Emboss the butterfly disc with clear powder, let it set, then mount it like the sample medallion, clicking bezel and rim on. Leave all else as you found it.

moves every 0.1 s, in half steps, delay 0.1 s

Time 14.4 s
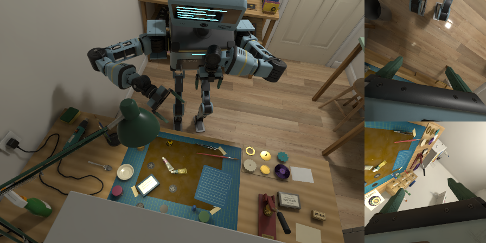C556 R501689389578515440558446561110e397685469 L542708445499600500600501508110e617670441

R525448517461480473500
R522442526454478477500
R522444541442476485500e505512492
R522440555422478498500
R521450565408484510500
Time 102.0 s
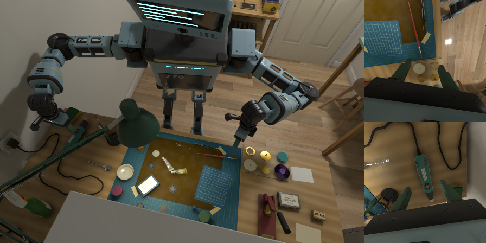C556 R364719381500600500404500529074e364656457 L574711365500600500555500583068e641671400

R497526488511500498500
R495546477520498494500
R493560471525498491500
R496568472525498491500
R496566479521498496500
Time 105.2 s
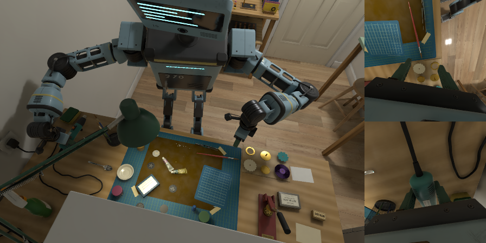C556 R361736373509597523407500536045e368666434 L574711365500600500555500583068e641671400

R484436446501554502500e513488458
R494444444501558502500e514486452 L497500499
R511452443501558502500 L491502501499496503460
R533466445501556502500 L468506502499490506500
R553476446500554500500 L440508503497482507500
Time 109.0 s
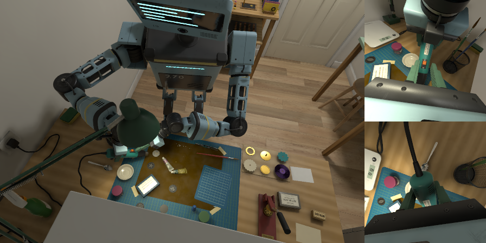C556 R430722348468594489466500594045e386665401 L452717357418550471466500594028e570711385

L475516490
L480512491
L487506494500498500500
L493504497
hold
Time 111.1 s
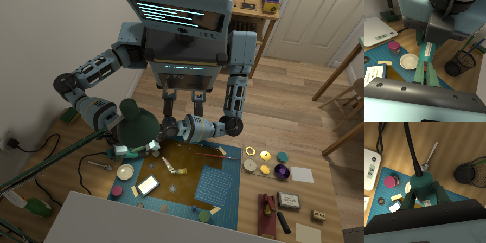C556 R430722348468594489466500594045e386665401 L448722355418550471466499594009e567712386

hold
hold
hold
hold
hold
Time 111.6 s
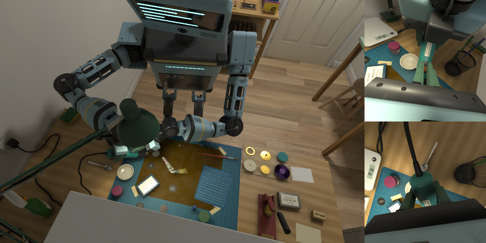C556 R430722348468594489466500594045e387665401 L448722355418550471466499594009e567712386

hold
hold
hold
hold
hold
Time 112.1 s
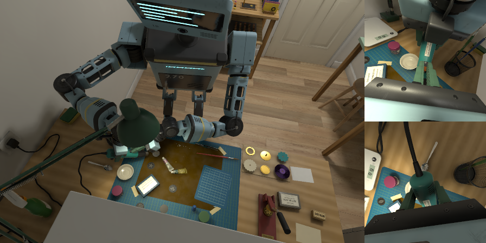C556 R430722348468594489466500594045e387665401 L448722355418550471466499594009e567712386

hold
hold
hold
hold
hold
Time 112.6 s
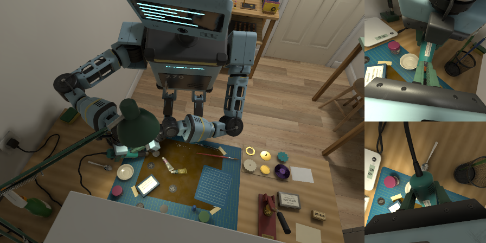C556 R430722348468594489466500594045e387665401 L448722355418550471466499594009e567712386

hold
hold
hold
hold
hold
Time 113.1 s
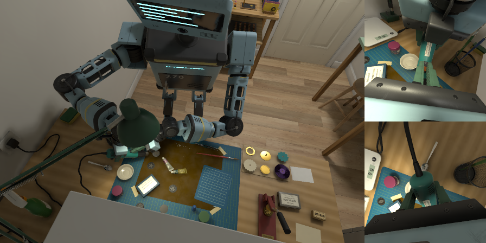C556 R430722348468594489466500594045e387665401 L448722355418550471466499594009e567712386

hold
hold
hold
hold
hold
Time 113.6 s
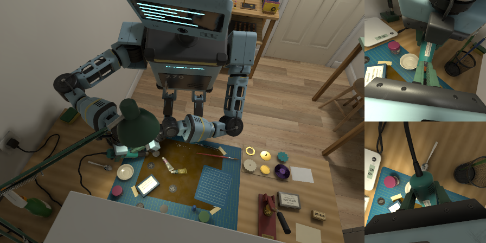C556 R430722348468594489466500594045e387665401 L448722355418550471466499594009e567712386

hold
hold
hold
hold
hold
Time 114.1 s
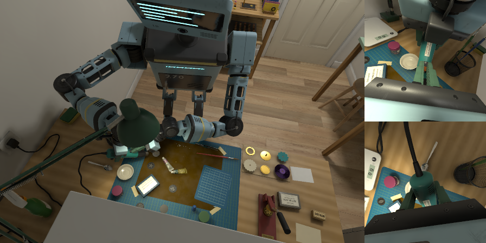C556 R430722348468594489466500594045e387665401 L448722355418550471466499594009e567712386

hold
hold
hold
hold
hold
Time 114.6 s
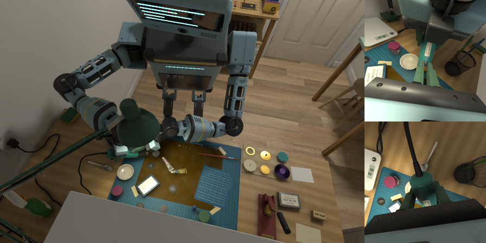C556 R430722348468594489466500594045e387665401 L448722355418550471466499594009e567712386

hold
hold
hold
hold
hold
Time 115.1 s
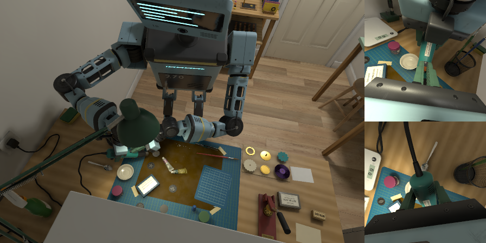C556 R430722348468594489466500594045e387665401 L448722355418550471466499594009e567712386

hold
hold
hold
hold
hold
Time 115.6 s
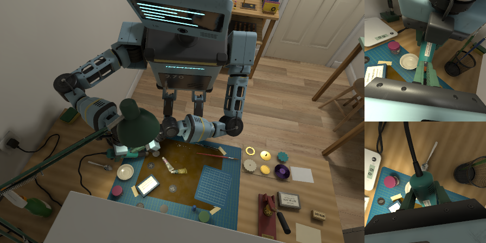C556 R430722348468594489466500594045e387665401 L448722355418550471466499594009e567712386

hold
hold
hold
hold
hold
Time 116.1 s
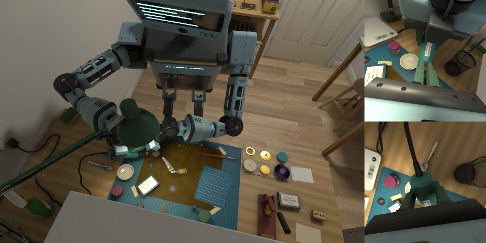C556 R430722348468594489466500594045e387665401 L448722355418550471466499594009e567712386

hold
hold
hold
hold
hold
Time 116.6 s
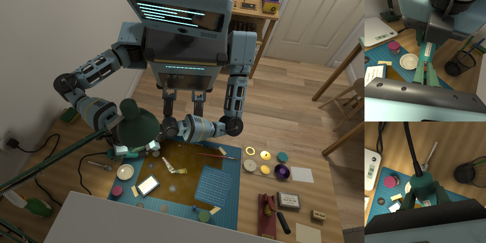C556 R430722348468594489466500594045e387665401 L448722355418550471466499594009e567712386

hold
hold
hold
hold
hold
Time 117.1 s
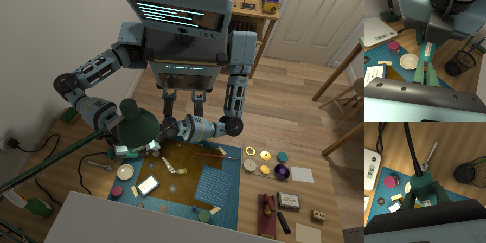C556 R430722348468594489466500594045e387665401 L448722355418550471466499594009e567712386

hold
hold
hold
hold
hold
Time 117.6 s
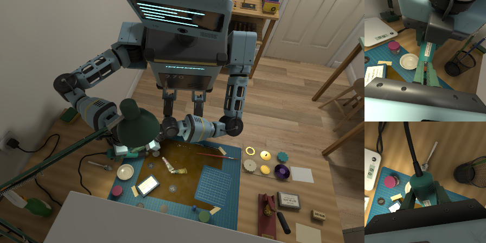C556 R430722348468594489466500594045e387665401 L448722355418550471466499594009e567712386

hold
hold
hold
hold
hold
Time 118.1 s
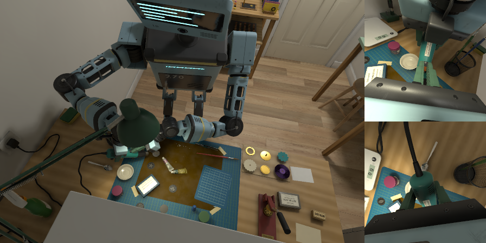C556 R430722348468594489466500594045e387665401 L448722355418550471466499594009e567712386

hold
hold
hold
hold
hold
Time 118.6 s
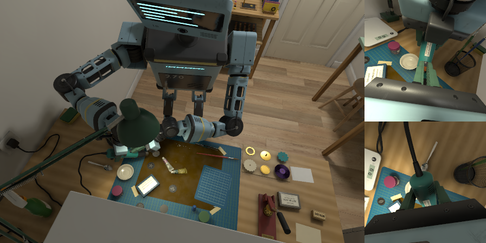C556 R430722348468594489466500594045e387665401 L448722355418550471466499594009e567712386

hold
hold
hold
hold
hold
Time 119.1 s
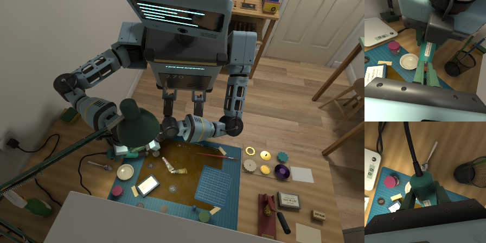C556 R430722348468594489466500594045e387665401 L448722355418550471466499594009e567712386

hold
hold
hold
hold
hold
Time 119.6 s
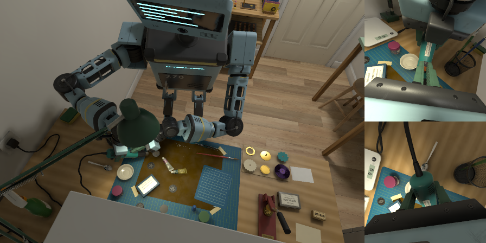C556 R430722348468594489466500594045e387665401 L448722355418550471466499594009e567712386

hold
hold
hold
hold
hold
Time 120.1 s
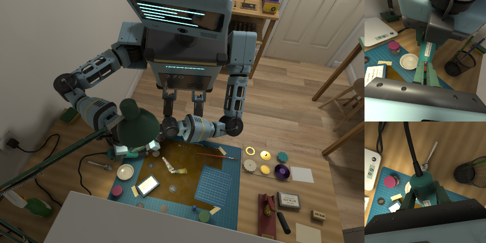C556 R430722348468594489466500594045e387665401 L448722355418550471466499594009e567712386

hold
hold
hold
hold
hold
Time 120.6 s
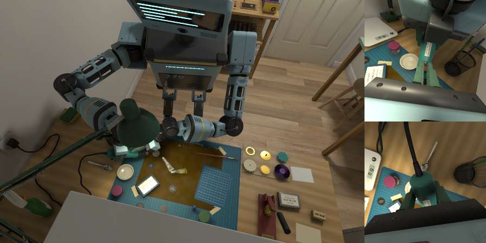C556 R430722348468594489466500594045e387665401 L448722355418550471466499594009e567712386

hold
hold
hold
hold
hold
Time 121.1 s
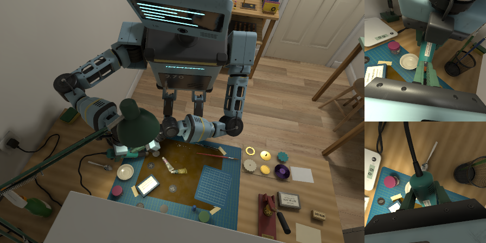C556 R430722348468594489466500594045e386665401 L448722355418550471466499594009e567712386

hold
hold
hold
hold
hold
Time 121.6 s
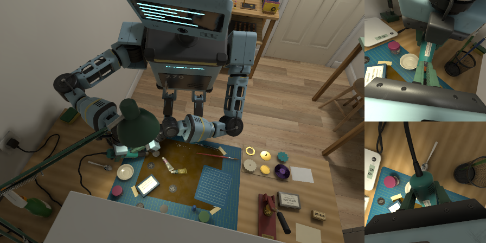C556 R430722348468594489466500594045e386665401 L448722355418550471466499594009e567712386

hold
hold
hold
hold
hold
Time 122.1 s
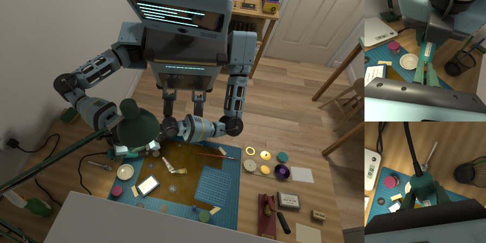C556 R430722348468594489466500594045e386665401 L448722355418550471466499594009e567712386

hold
hold
hold
hold
hold
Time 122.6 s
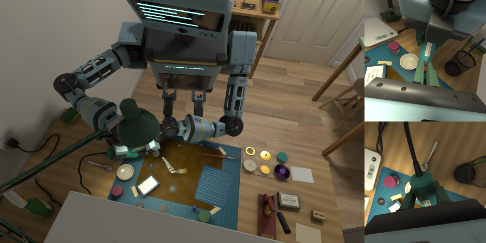C556 R430722348468594489466500594045e386665401 L448722355418550471466499594009e567712386

hold
hold
hold
hold
hold
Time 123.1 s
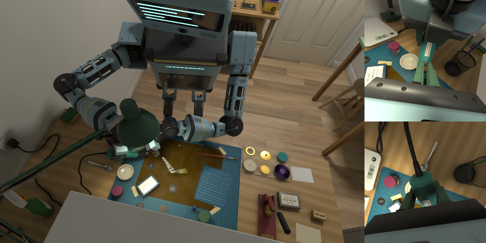C556 R430722348468594489466500594045e386665401 L448722355418550471466499594009e567712386

hold
hold
hold
hold
hold
